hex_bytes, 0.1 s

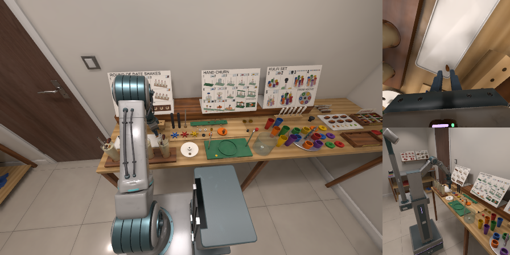R -244 684 597, 7 100 4, -57 1 82, 18. Base. Head -95 47. Camera 736, 0 73 69, 100 0 0

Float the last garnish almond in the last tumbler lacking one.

7FD8028117F980779FD5F800800800800800
